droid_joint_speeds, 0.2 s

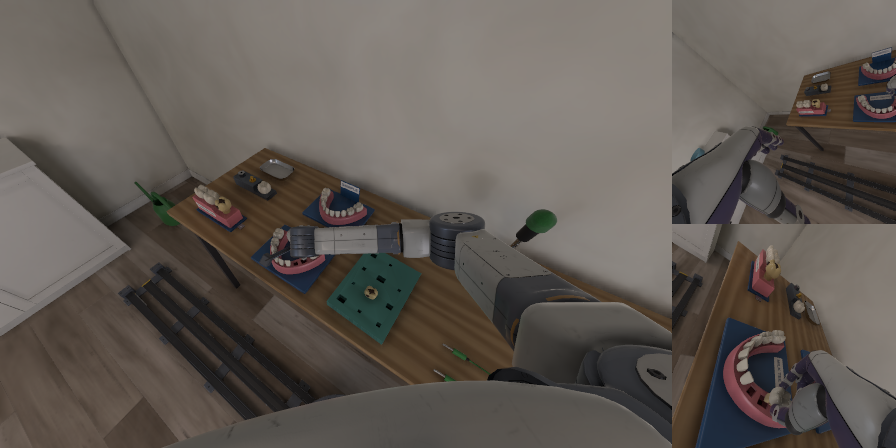R joints 59 16 -91 86 23 -68 67, 565 11 101, 4 -13 -99, 96 27 0, 10, tips 16 29 124, 16 64 125, 7 45 63, -10 43 56, -22 42 51. L joints -26 76 69 123 87 -97 20, 372 457 498, 0 0 -100, -100 0 0, 96, tips 15 12 123, 21 -106 124, 4 -106 125, -13 -107 122, -28 -104 102. Torso joints 797. Base. Head -11 50. Camera 126 -15 744, 64 -12 -76, -19 -98 0

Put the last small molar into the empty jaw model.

[-0.06, -0.03, -0.01, -0.10, -0.06, 0.08, 0.01, 1.00, 0.000, 0.000, 0.000, 0.000, 0.000, 0.000, 0.000, 0.000, 0.000, 0.000, 0.000, 0.000, 0.000, 0.000, 0.000, 0.00, 0.00, 0.00, 0.01, 0.00, 0.00, 0.01, 0.00, 0.000, 0.000, 0.000, 0.000, 0.000, 0.000, 0.000, 0.000, 0.000, 0.000, 0.000, 0.000, 0.000, 0.000, 0.000, 0.000, 0.000, 0.000, 0.00, 0.00, 0.00]
